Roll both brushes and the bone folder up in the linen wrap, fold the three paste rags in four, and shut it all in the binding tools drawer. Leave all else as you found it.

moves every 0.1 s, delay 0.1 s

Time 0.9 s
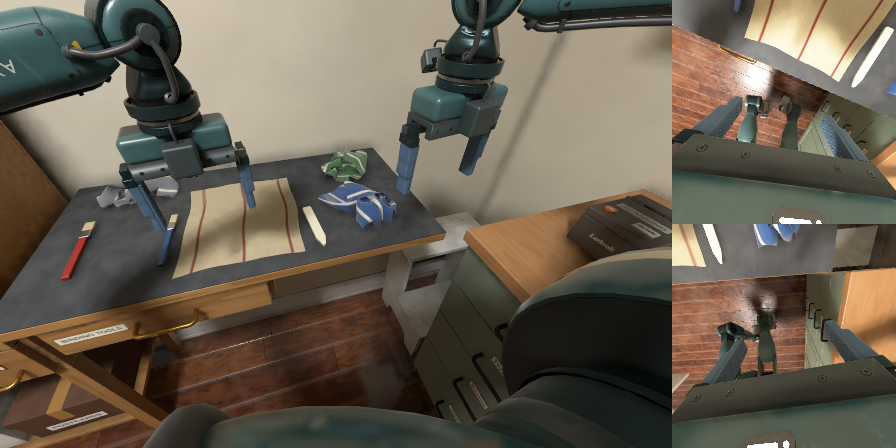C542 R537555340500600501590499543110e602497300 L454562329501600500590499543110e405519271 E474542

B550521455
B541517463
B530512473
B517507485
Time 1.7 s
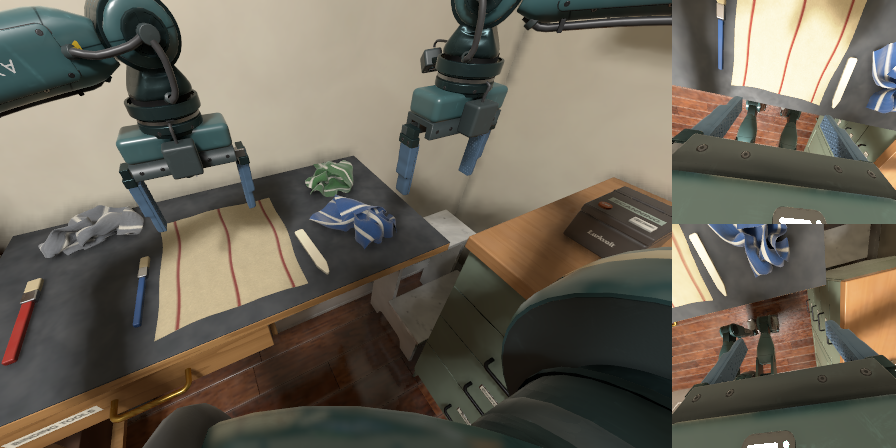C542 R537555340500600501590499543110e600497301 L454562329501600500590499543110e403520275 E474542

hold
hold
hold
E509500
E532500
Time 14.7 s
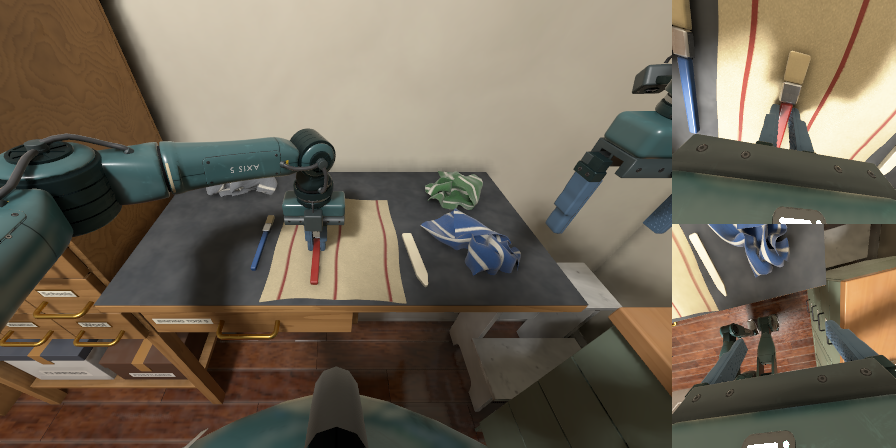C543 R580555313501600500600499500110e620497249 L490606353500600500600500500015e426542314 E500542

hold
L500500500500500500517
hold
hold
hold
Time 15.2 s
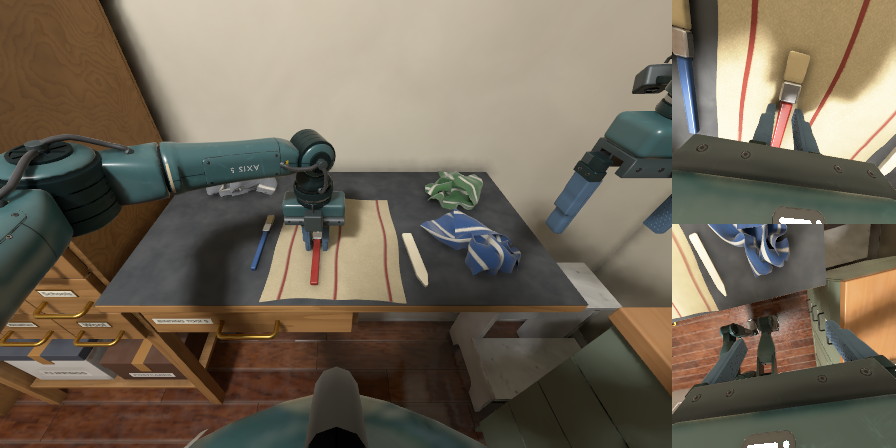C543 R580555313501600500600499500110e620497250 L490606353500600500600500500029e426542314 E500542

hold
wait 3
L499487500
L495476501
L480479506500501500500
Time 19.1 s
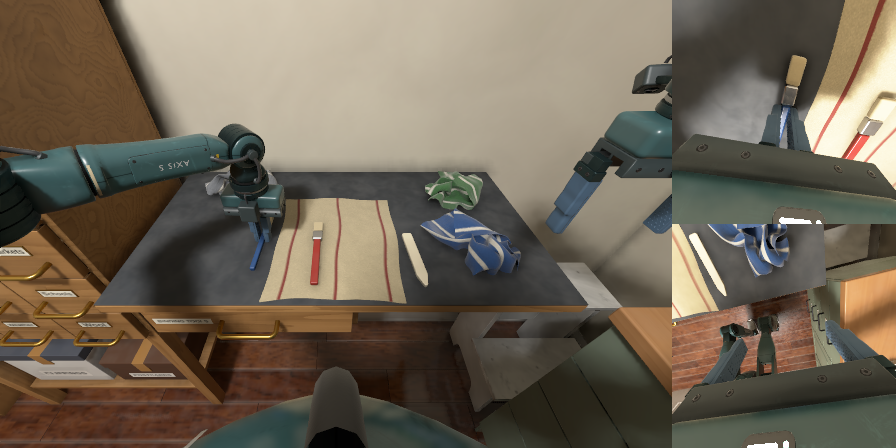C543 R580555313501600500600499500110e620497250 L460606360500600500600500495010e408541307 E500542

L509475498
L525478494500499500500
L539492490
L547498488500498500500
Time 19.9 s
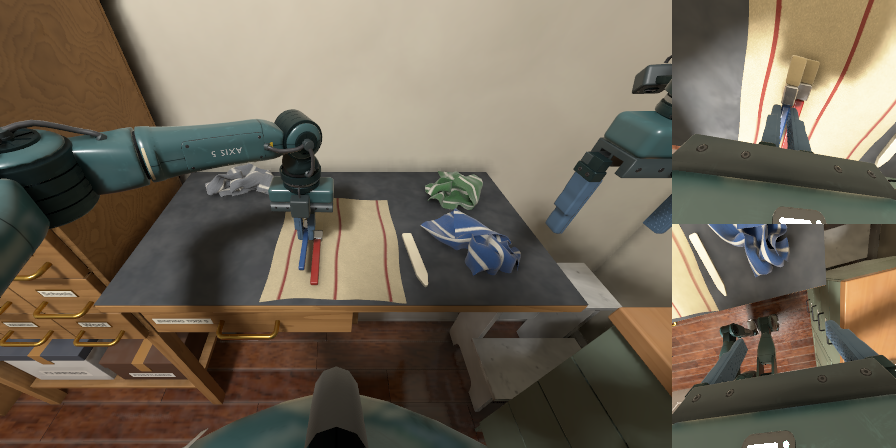C543 R580555313501600500600499500110e620497250 L487599354500600500600500499010e422538313 E500542

L524513495
L511514498
L503511499
L500509500
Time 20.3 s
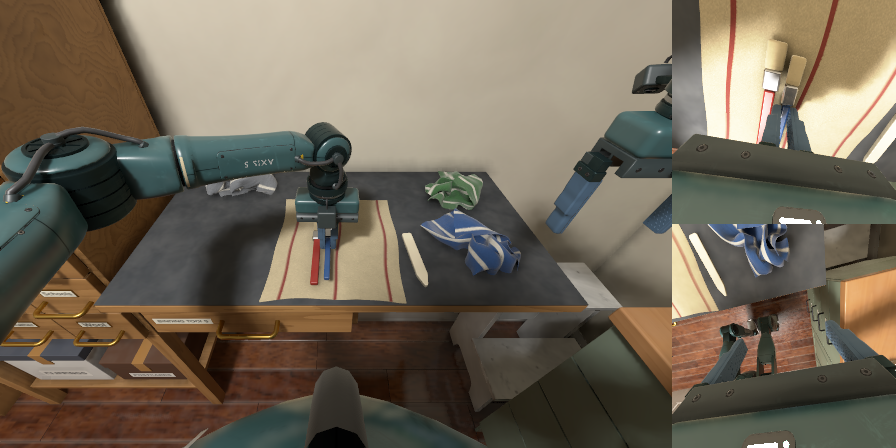C543 R580555313501600500600499500110e620497249 L496603352500600500600500500010e431540315 E500542

L500508500
L500505500
hold
hold
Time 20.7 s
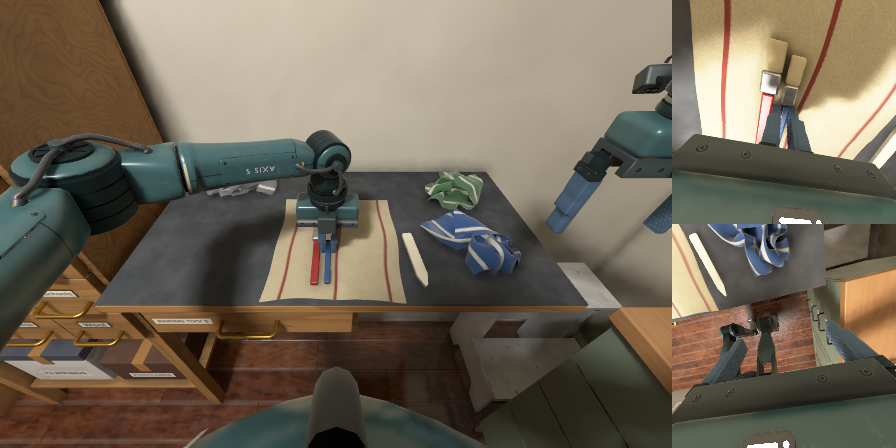C543 R580555313501600500600499500110e620497250 L496606352500600500600500500010e431542315 E500542

hold
L500500500500500500510
L501500500500500500505
hold
hold
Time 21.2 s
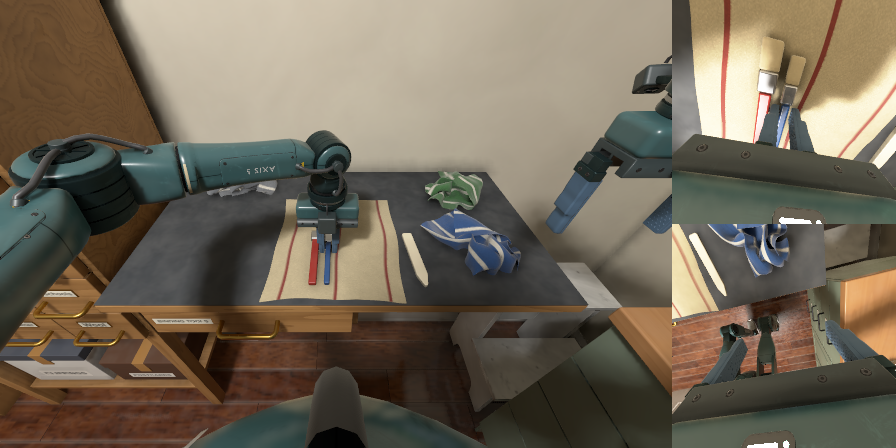C543 R580555313501600500600499500110e620497250 L496606352500600500600500499015e431542315 E500542

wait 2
L500494500
L500488500
L500485500
L500486500
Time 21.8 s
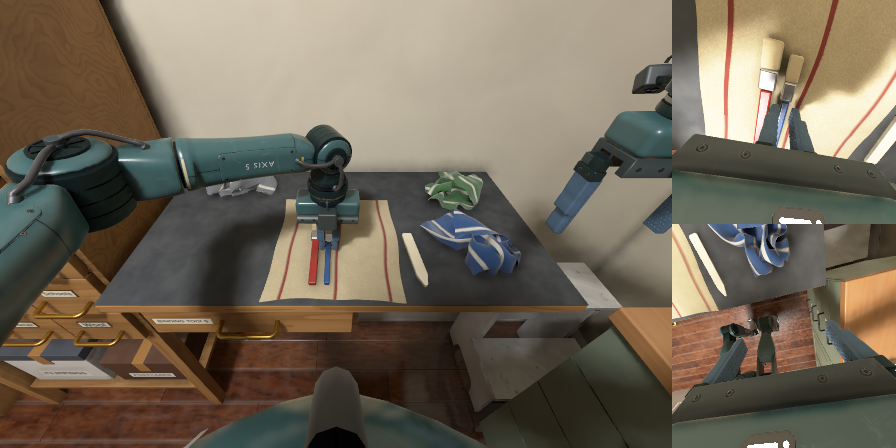C543 R580555313501600500600499500110e620497250 L496603352500600500600500499015e431541315 E500542

L500491501
hold
L500500500
hold
R498502502500500500460 L497500500500500500535
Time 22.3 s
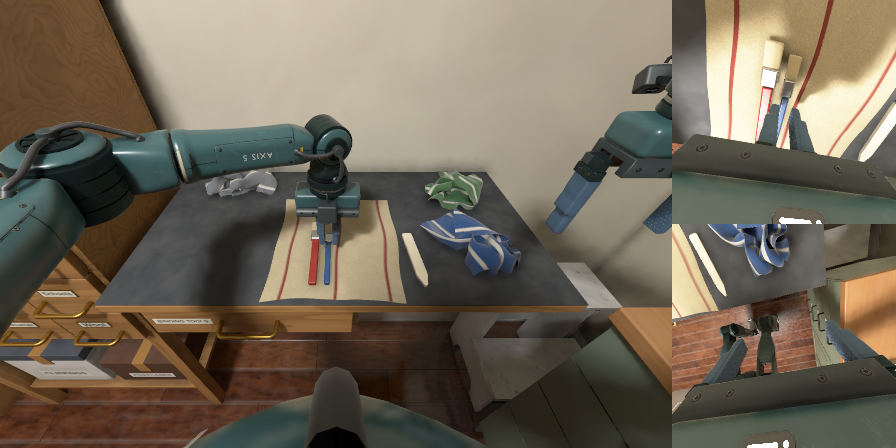C543 R580555313501600500600499500110e620497250 L496600352500600500600500499015e431539315 E500542

R489511510500500500460 L486498502
R479521518500499500460 L473495504
R473526523500499500460 L465493505
R472527524500499500465 L464493505
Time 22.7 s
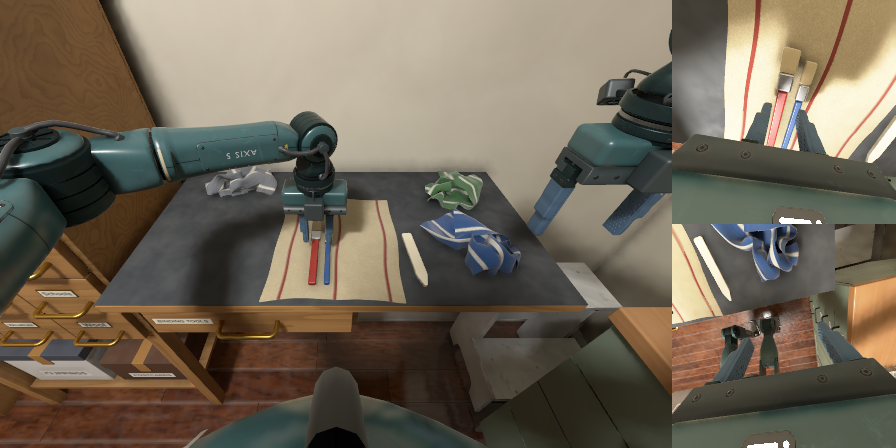C543 R574561318501600500600499500085e617494255 L489598353500600500600500499039e426538314 E500542

R473527524500499500500e482500538 L465493505
R474527524e489513539 L465493505
R474527524501499501500e491519539 L465493504
R473527524501499501500e489521538 L465493504
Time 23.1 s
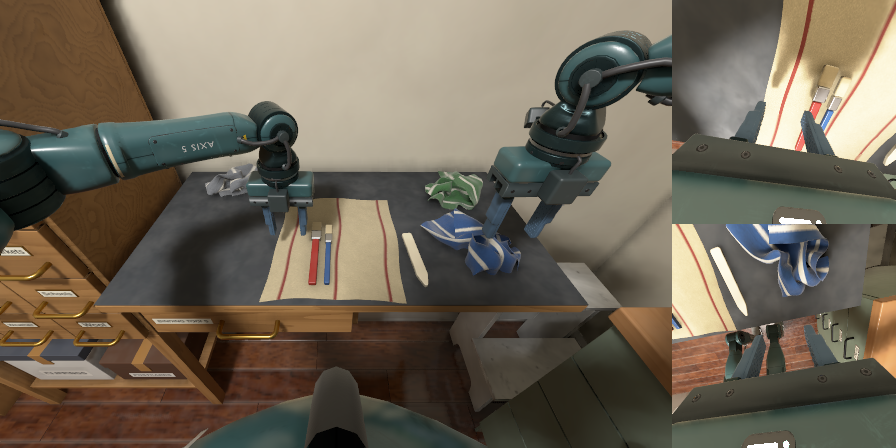C543 R563572328501600499600499502055e610494271 L474595355500600500600500499050e415537310 E500542

R473527524e483517536 L464493505
R473528524500499500500 L464494505
R473527524501498500500 L465493505
R473527524e479521530 L465493505
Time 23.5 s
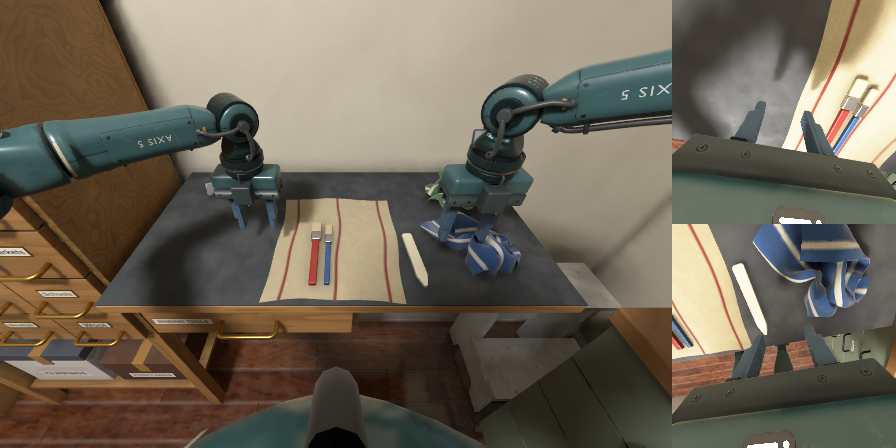C543 R552584338501600499600499504055e602502287 L459593357500600500600500499050e405536306 E500542

R475527524501499501500e490541530 L465493505
R481522519500499501500e497543523 L467494504
R491511509e500525511 L480496503
Re501506502 L492498501
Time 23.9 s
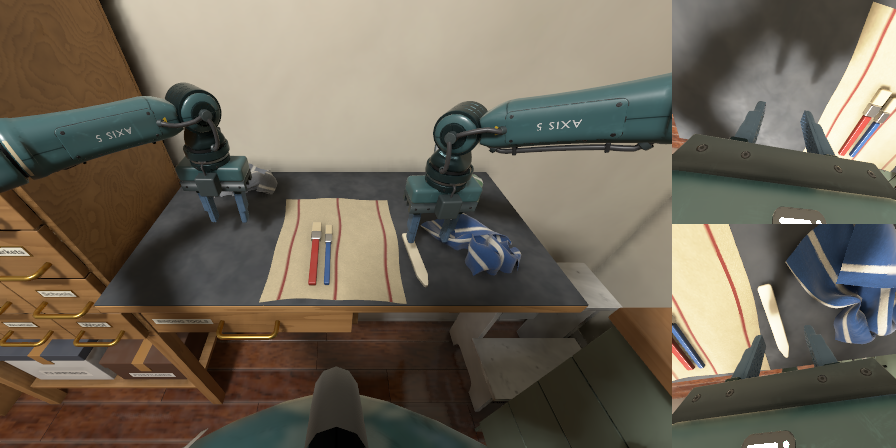C543 R542594346500600500600500506055e596514299 L445590359500600500600500499050e397535301 E500542

hold
hold
hold
hold
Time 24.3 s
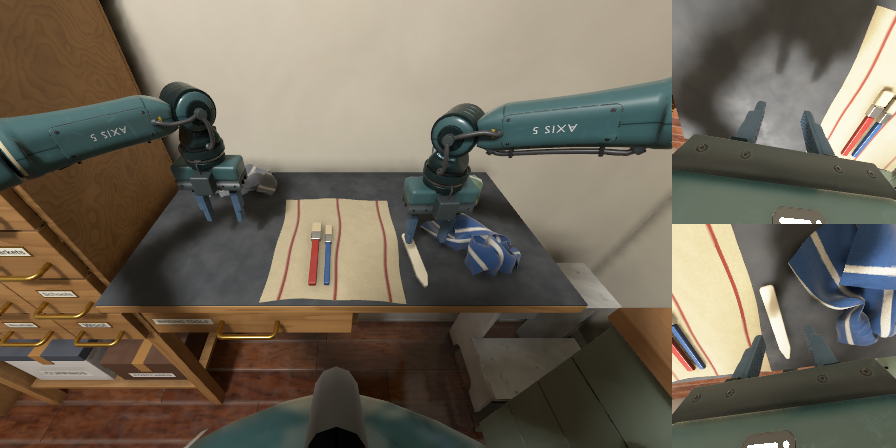C543 R542594347500600500600500506055e597516299 L444590359500600500600500499050e397535301 E500542

R514488495500501500500
R527477489500502500500
R534471486500502500500
R533472485500502500500
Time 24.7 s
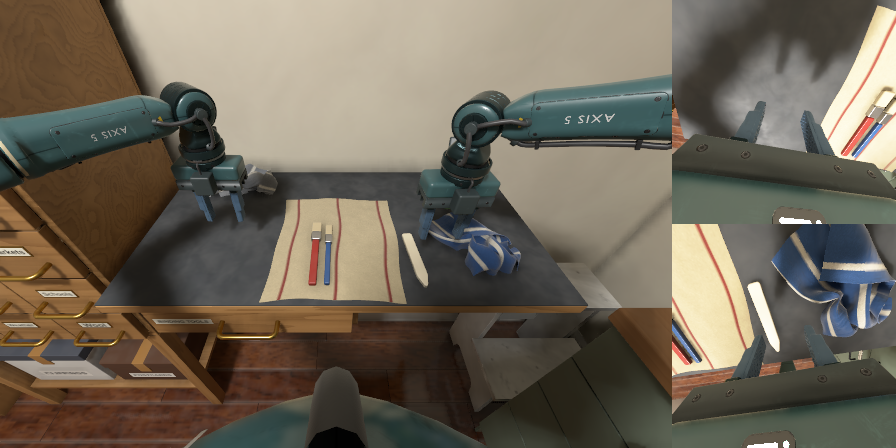C543 R549588344500600500600500504055e601514295 L444590359500600500600500499050e397535301 E500542

R532471486500502500500e521485471
R532472486499502500500
R533472486499502499500
R531474487499502500500
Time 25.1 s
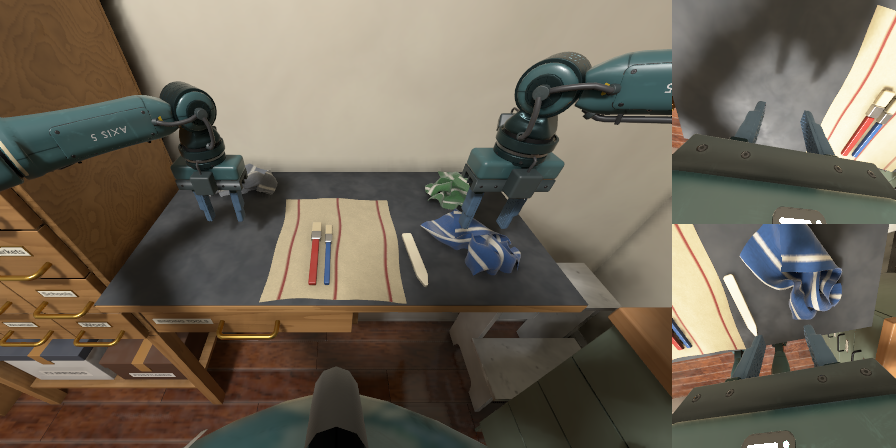C543 R563576338500600500600500501055e611509283 L444590359500600500600500499050e397535301 E500542

R520483491
hold
R500500500500500499500
hold
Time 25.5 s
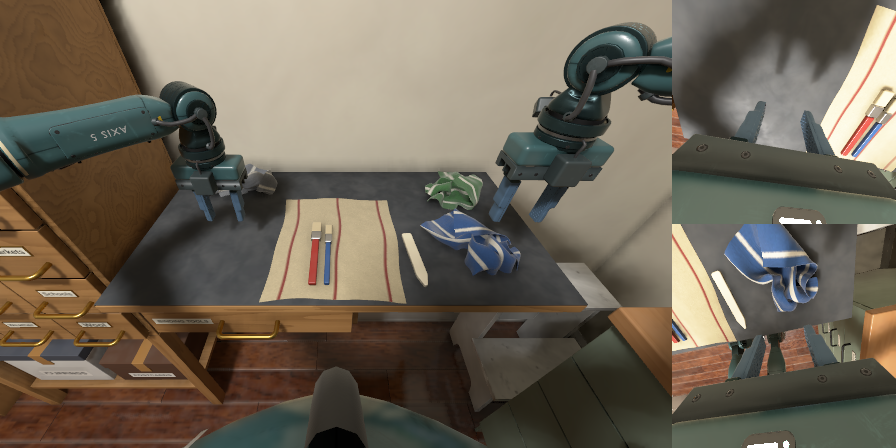C543 R570570335499600500600501500055e616509275 L444590359500600500600500499050e397535301 E500542

hold
R501500500500501500500
R503500499499502500500
R506499497499504501500
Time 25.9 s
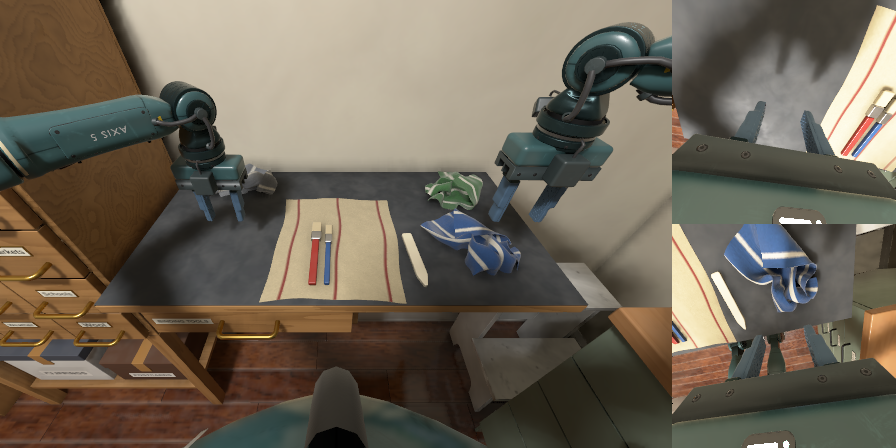C543 R570570335500600500600500499055e616508276 L444590359500600500600500499050e397535301 E500542

R509498494499507502500
R511497492499509502500e508500487
R513497490499511503500e508499485
R514497488498513504500e509500482
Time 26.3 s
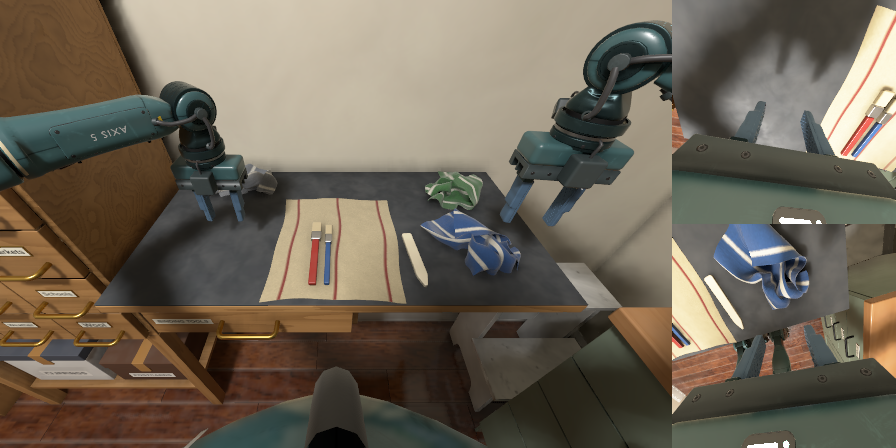C543 R574569332497600499599502488055e618509272 L444590359500600500600500499050e397535301 E500542

R516498485497515505500e511503480
R516498484496516506500e512505478
R515498482496518507500e513507476
R513499480495519508500e513511475
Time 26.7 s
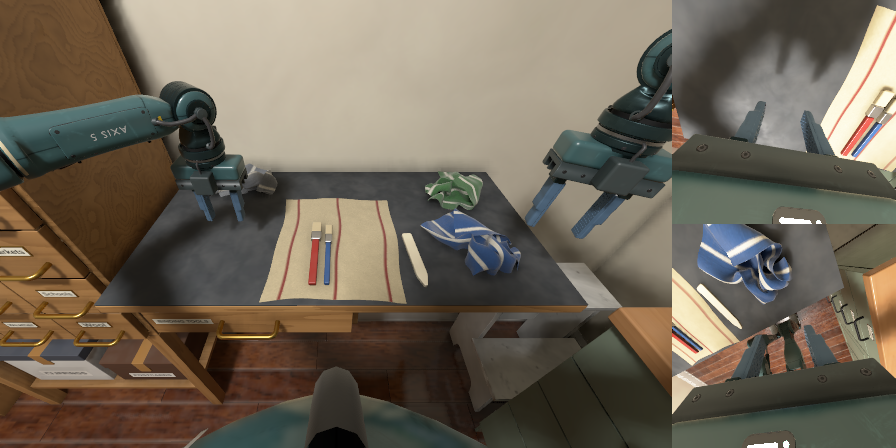C543 R580568326489599496594509467055e623510264 L444590359500600500600500499050e397535301 E500542

R509501478494520510500e513514474
R506502477493520512500e513518474
R501503477492520514500e512520475
R495504477490519516500e512527476
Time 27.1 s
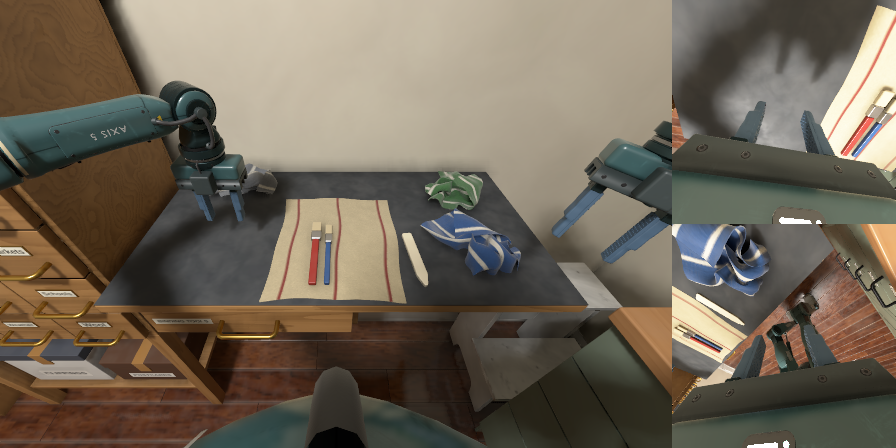C543 R584568317472596493578519440055e629516253 L444590359500600500600500499050e397535301 E500542

R489504478489517517500e510531480
R485503479488515518500e508533483
R484503483489512517500e506535487
R488506491494507514500
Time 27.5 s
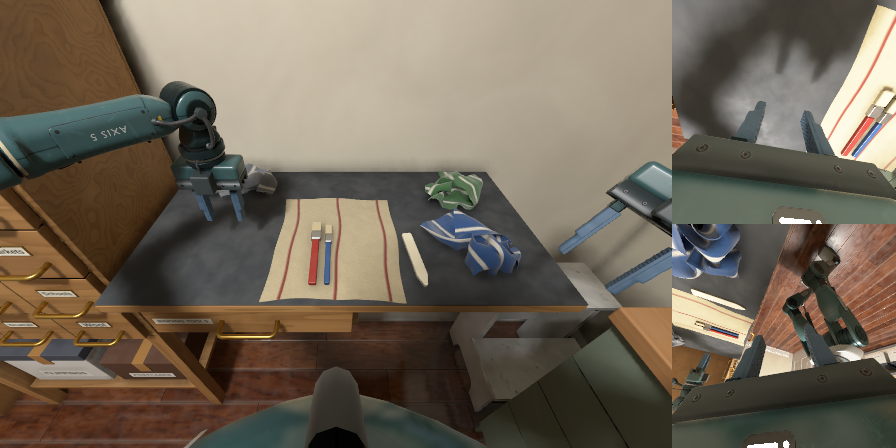C543 R579569308447584489555525420055e633528244 L444590359500600500600500499050e397535301 E500542

R493510499498503510500e501532497 Le499500500
R493512503500500508500e500528502 Le500500500
R489510506501498507500e498529508 L500500500
R484510508502495507500e496531514
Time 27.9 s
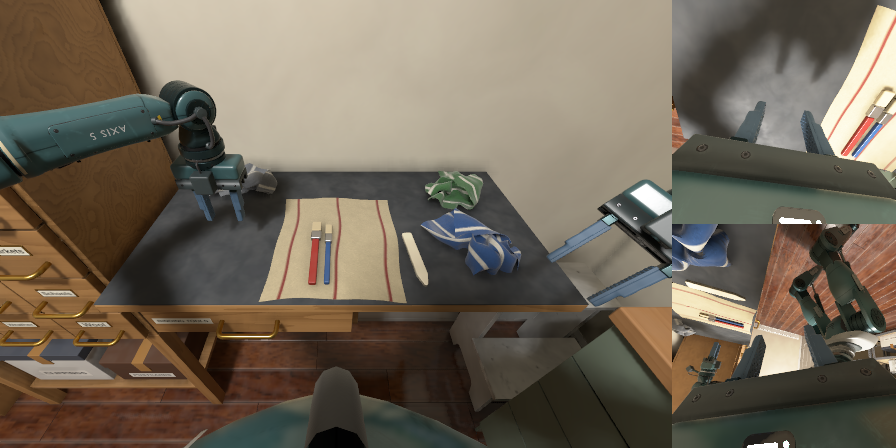C543 R576573307434575489548530417055e634542242 L444589359500600500600500499050e397534301 E500542

R483511510503493506500e494529518
R482512514505491504500e493525522
R482512516507490501500e492519525
R481510518508489499500e490516529
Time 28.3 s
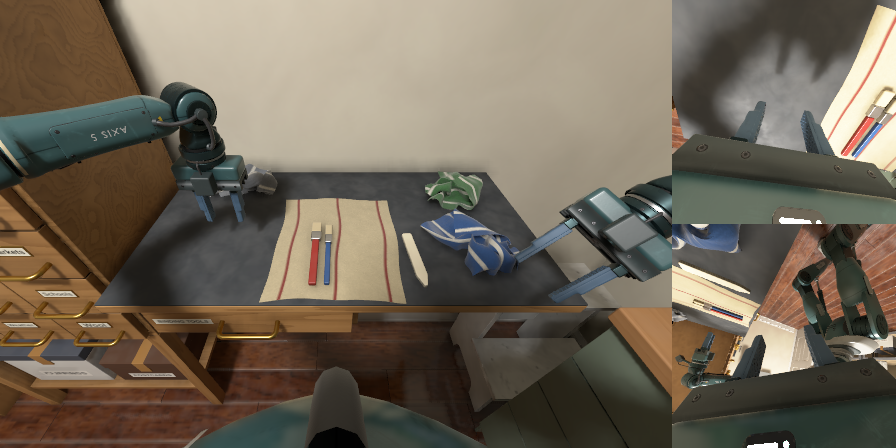C543 R569578312430570485554538425055e632555249 L444590359500600500600500499050e397534301 E500542

R479508518508488498500e489512530
R478507518508487497500e488507532
R477506517509486496500e487503533
R477504517509486494500e486498534
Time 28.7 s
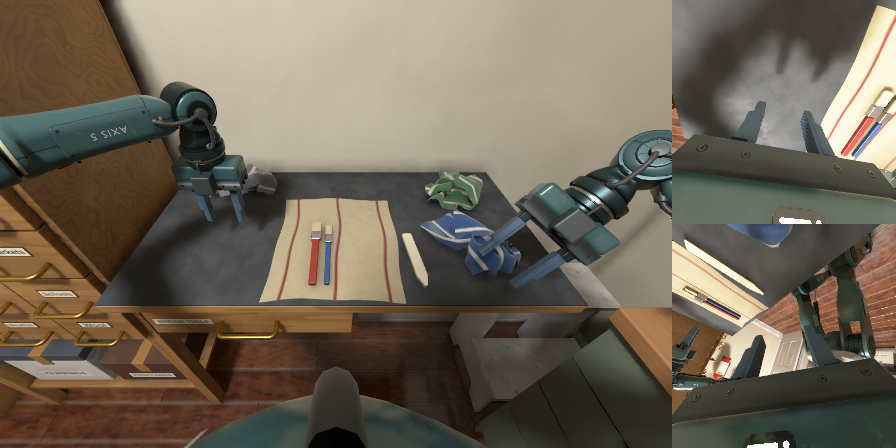C543 R560582320436574482567543440055e627560262 L444590359500600500600500499050e397534301 E500542

R478502517509486493500e485493534
R480500517509486492500e485489532
R481499516509486491500e484487531
R483498516510487490500e484484529
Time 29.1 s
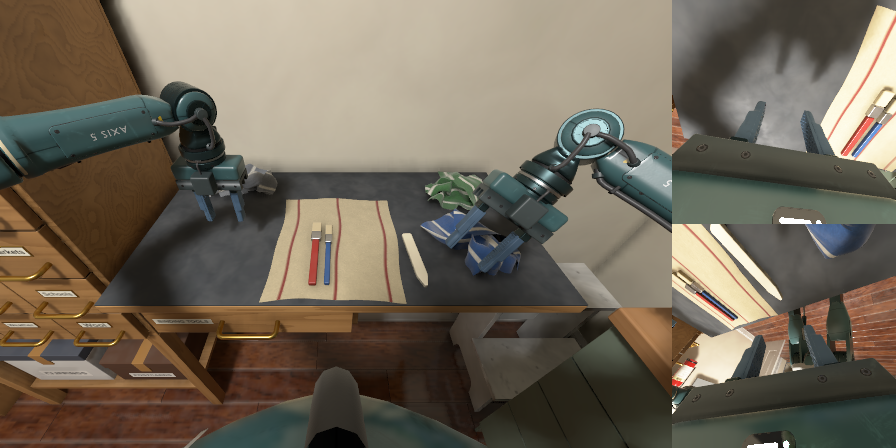C543 R551582327448583479582542461055e621558277 L444590359500600500600500499050e397534301 E500542

R486497516510488489500e484480527
R489495515509488488500e485477524
R491494514508489488500e485478521
R493494513508490489500e485479518
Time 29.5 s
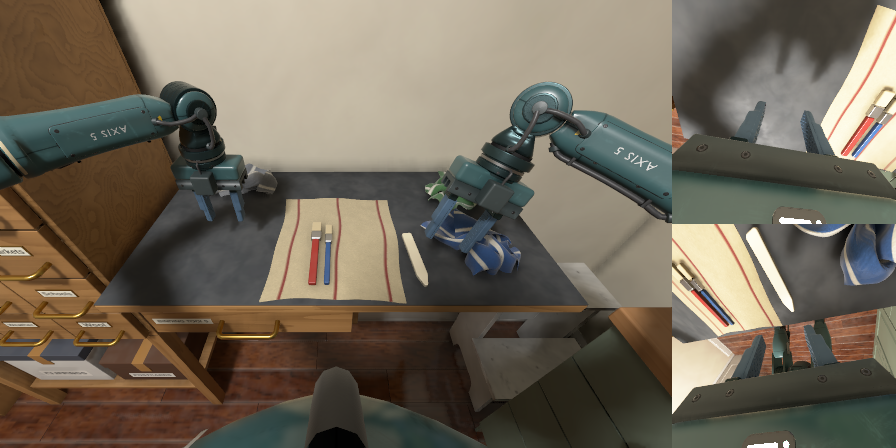C543 R546580333466593483593531482055e614549288 L444590359500600500600500499050e397534301 E500542

R495493513508492489500e488478514
R497493513508493489500e488478513
R498492512507493490500e489480510
R499491511506494491500e490480508
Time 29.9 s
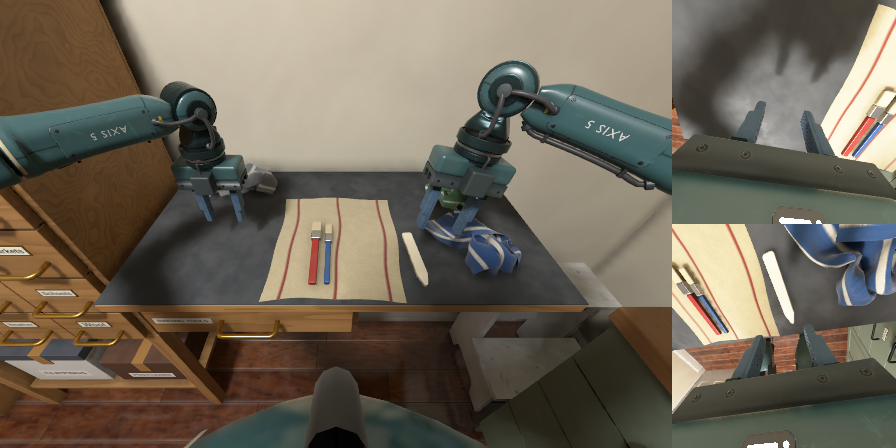C543 R544578339483598491599516496055e608541295 L444590359500600500600500499050e397535301 E500542

R501493509506495491500e490482507
R501494508505496492500e491486506
R501494507504497494500e493487504
R501495505503498496500
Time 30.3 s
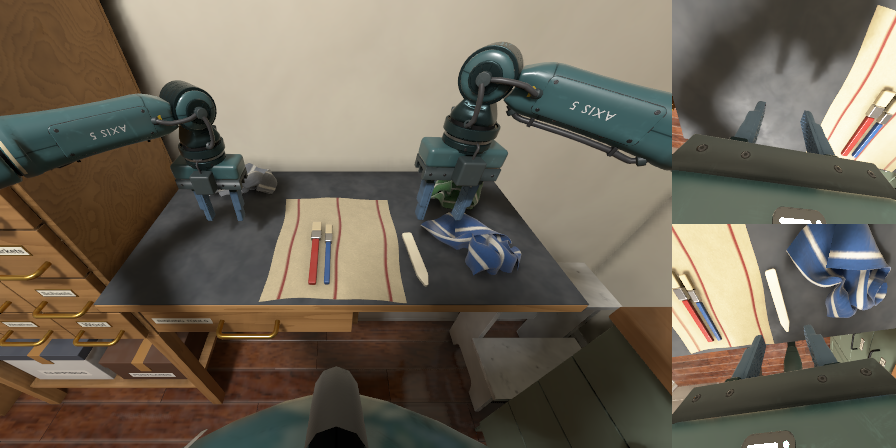C543 R544575342496600497600504504055e604533298 L445590359500600500600500499050e397535301 E500542

R501497504502498497500
R501498502501499498500
hold
hold
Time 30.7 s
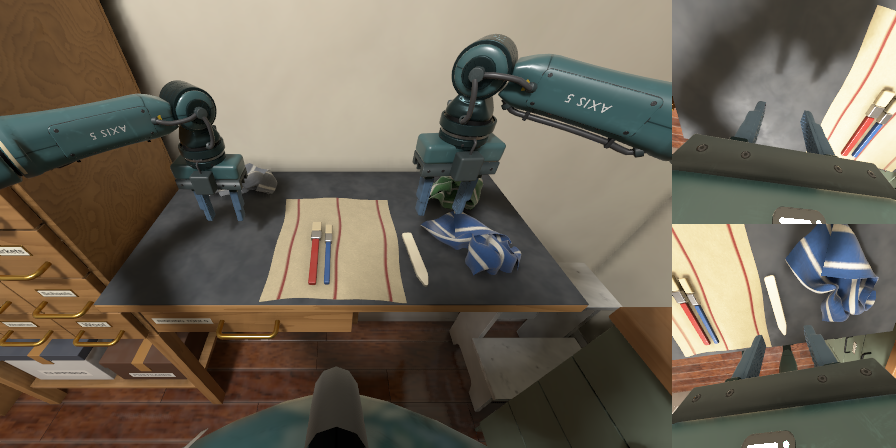C543 R545573344500600500600500506055e603530299 L444589359500600500600500499050e397534301 E500542

hold
R497512501500500500483
R495524503
R494531504500499500500
R494530504
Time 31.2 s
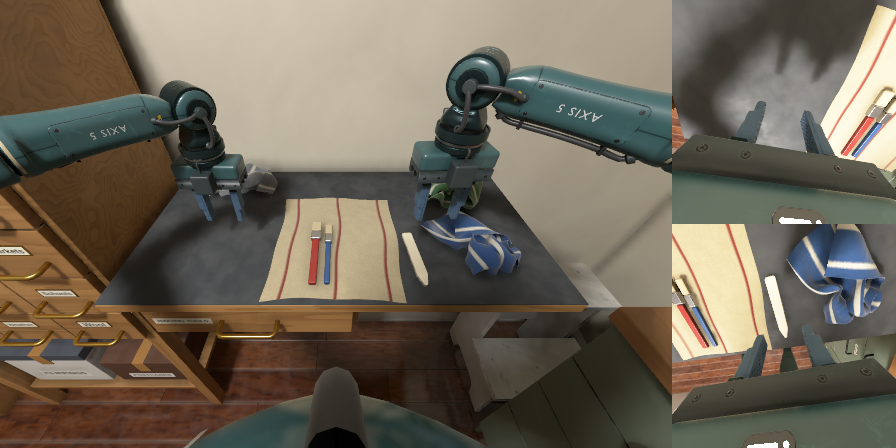C543 R544578344500600500600500506046e602532300 L444589359500600500600500499050e397534301 E500542

R494530503500499500500
R494530503
R494530504
R494528503
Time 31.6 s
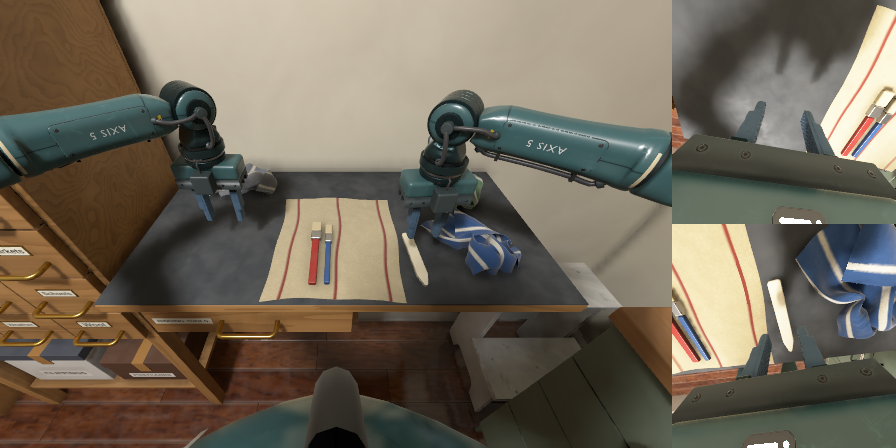C543 R541591346500600500600500507038e600538301 L444589359500600500600500499050e397534301 E500542

R496518502
hold
hold
R500500500500499500500
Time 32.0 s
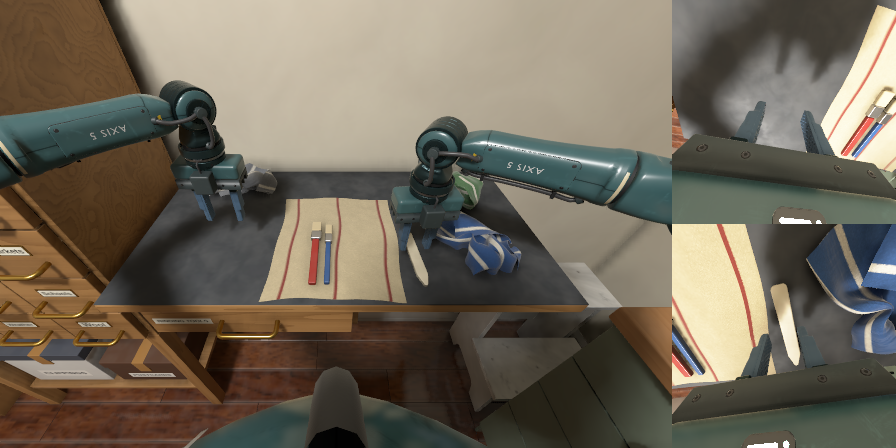C543 R539598347500600500600500507038e599542302 L444589359500600500600500499050e397534301 E500542

R500500500
hold
R501501499e500498500
R504509499500501500500e503500498
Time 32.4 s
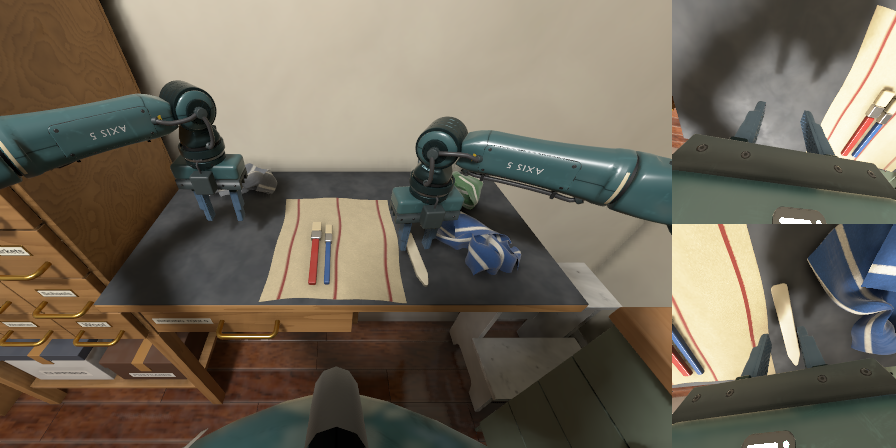C543 R539598347500600500600500508038e599542302 L444590359500600500600500499050e397534301 E500542

R506517499
R505517499
R502509500
R500505500
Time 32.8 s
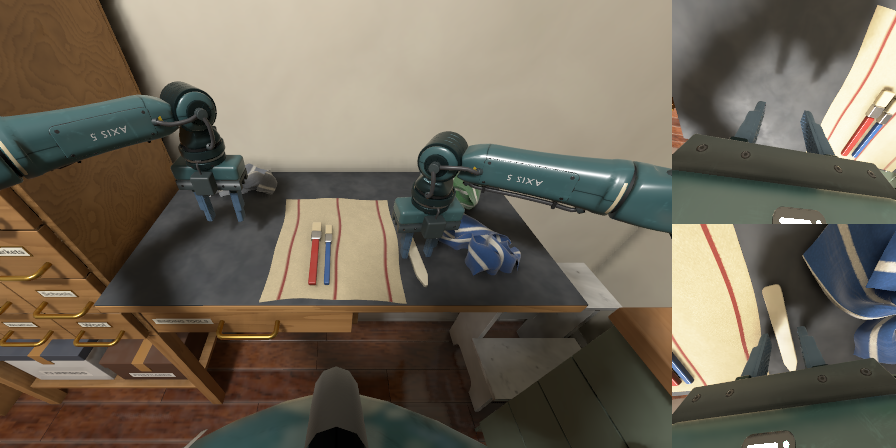C543 R541604347500600500600500507038e600543301 L444590359500600500600500499050e397534301 E500542

R500505500
R500505500
R500505500
hold
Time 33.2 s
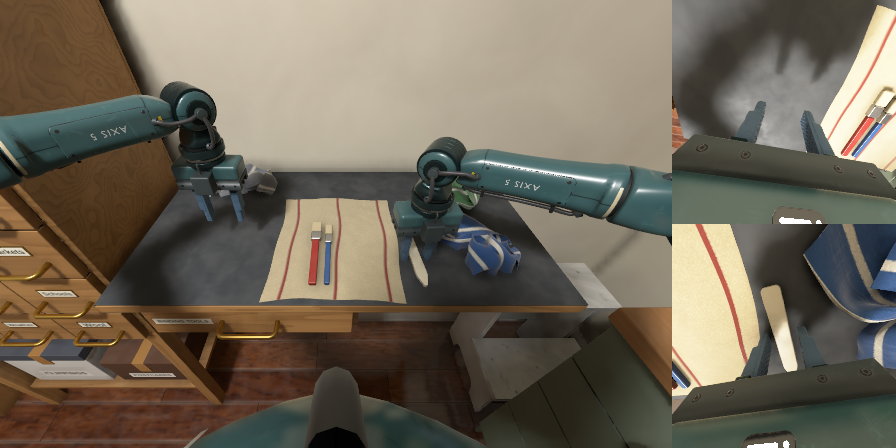C543 R541606347500600500600500507038e600544302 L444590359500600500600500499050e397534301 E500542

hold
hold
R500503500500500500492
hold
hold
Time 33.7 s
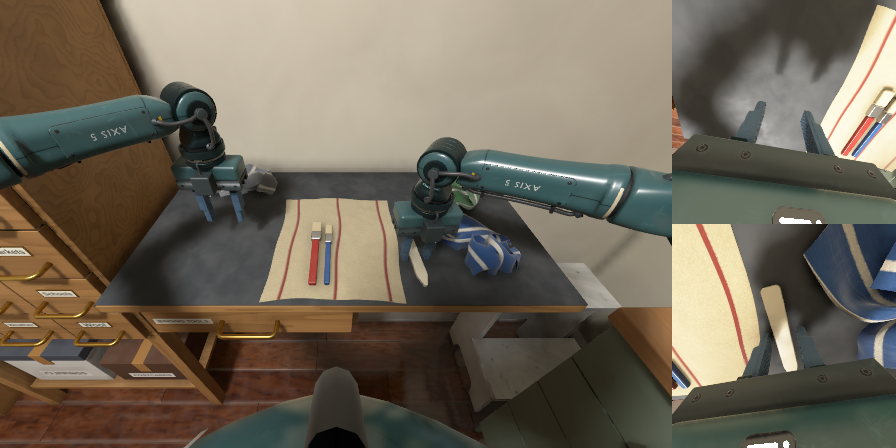C543 R541606347500600500600500507032e600544302 L444590359500600500600500499050e397534301 E500542

R500503500500500500492
hold
R500503500499500500492
hold
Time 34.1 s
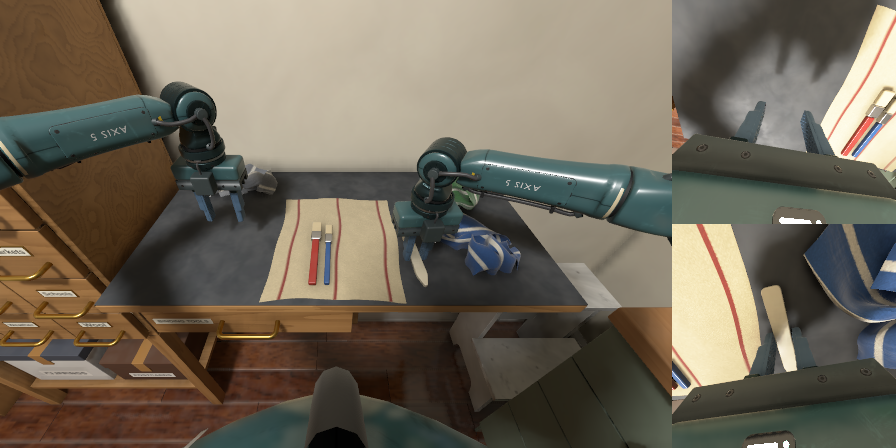C543 R541606347500600500600500507022e600544302 L444590359500600500600500499050e397534301 E500542

hold
R500503500500500500500
R500503500500500500492
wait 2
R499495500
R497487500
R496481500
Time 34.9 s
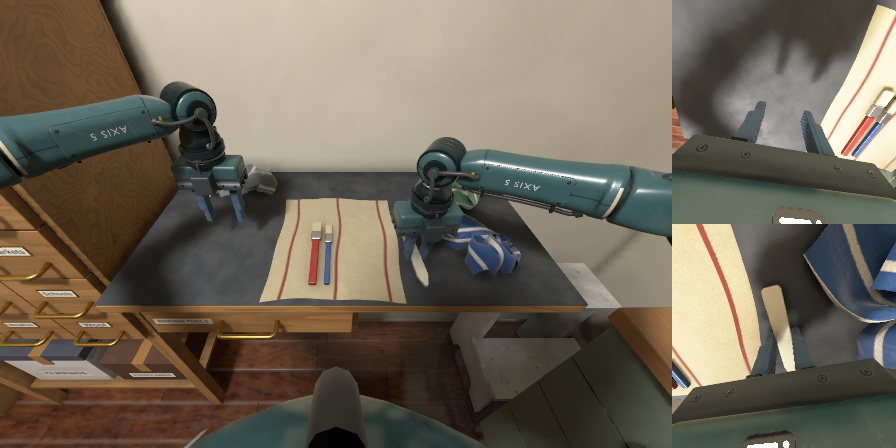C543 R541606347500600500600500507021e600544302 L444590359500600500600500499050e397534301 E500542

R493481500
R478487501500501500500
R460494502500502500500
R449498502500503500500
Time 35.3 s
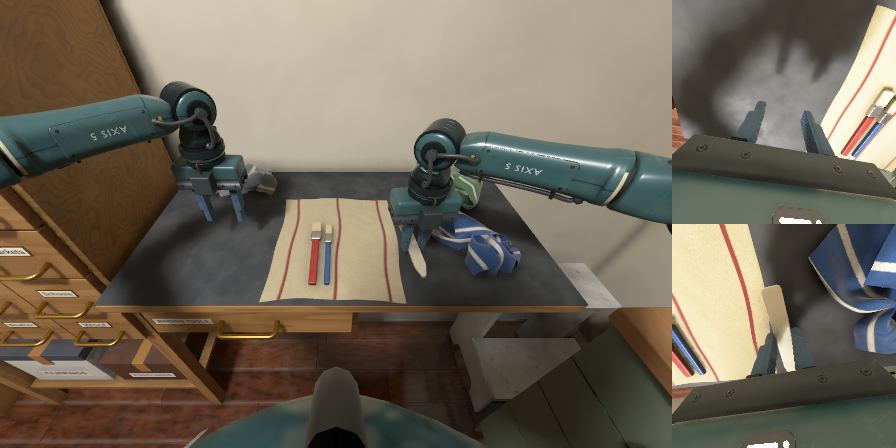C543 R537599347500600500600500506021e597541303 L444590359500600500600500499050e396534301 E500542

R447498502
R448498501500502500500
R449498501500502500500
R449497501501503501500
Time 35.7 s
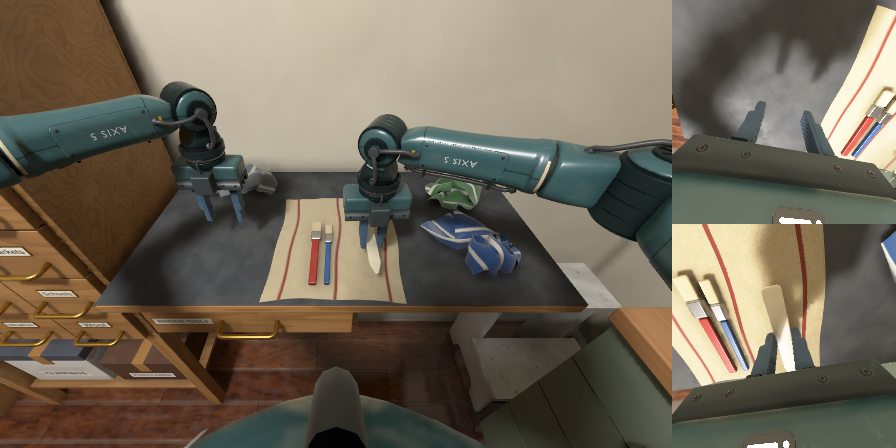C543 R516598348500600500600500503021e580542311 L444590359500600500600500499050e397534301 E500542

R451499502501502501500
R462505501
R476512500500501500500
R490513500
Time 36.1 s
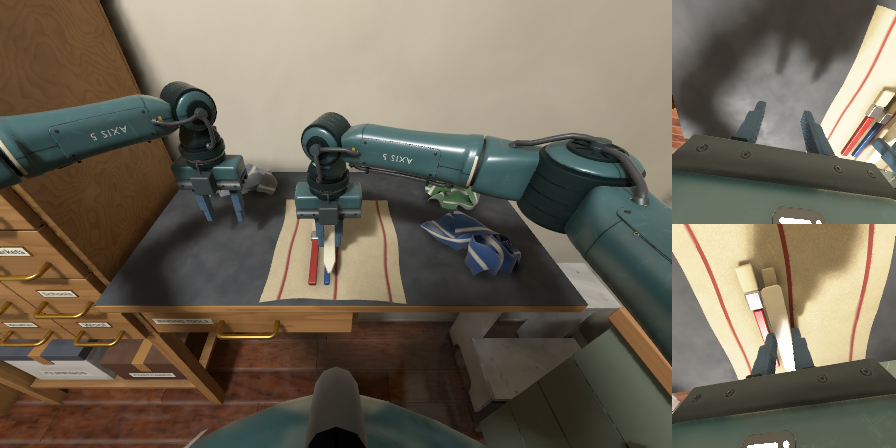C543 R496598349500600500600500500021e562542315 L445590359500600500600500499050e397534301 E500542

R497511500
R500509500
R501508500
R501505500
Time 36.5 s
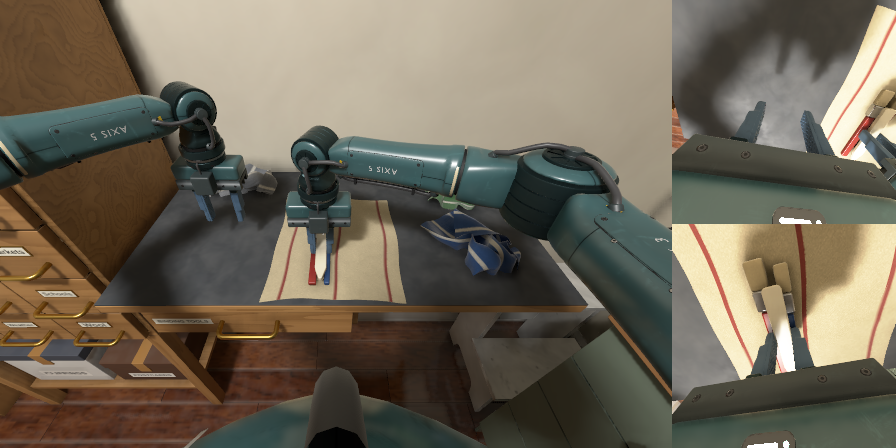C543 R493603349500600500600500499021e559544315 L444590359500600500600500499050e397534301 E500542

hold
hold
R501501500
R501499500
